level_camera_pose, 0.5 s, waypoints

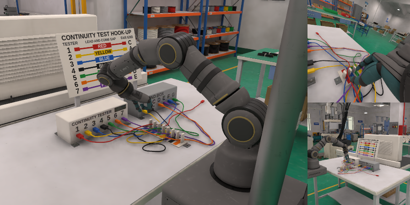R -23 426 982, 13 90 42, 97 -2 -24, 12, tips 13 22 105, 13 57 105, 6 37 62. Base. Camera 525, 1 37 93, 100 -3 0
R494607496513590542597498476012t500500500i500500500m500500500 B500500500

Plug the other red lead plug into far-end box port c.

R509607505523590537585500448012
